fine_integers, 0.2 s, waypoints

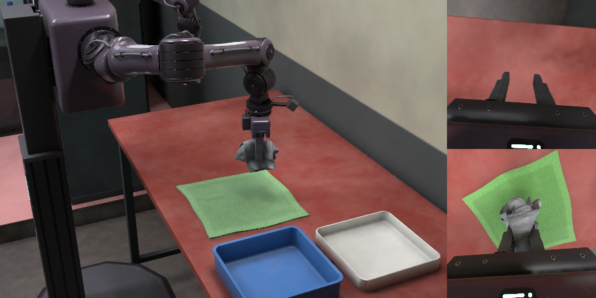R 425 -360 947, 0 1 -100, -33 -94 -1, 20. L 451 267 937, 0 0 -100, 100 0 0, 41. Base. Camera -182 -1650 1693, 32 83 -46, 93 -37 -2
42503,-36039,94656,-30910,5227,53,2007,45113,26746,93660,22206,22155,-34,4053,0,0,0

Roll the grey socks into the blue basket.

42567,-42733,94763,-30984,5280,14,1080,45130,26744,93688,22200,22148,-40,4053,20,-2,-2
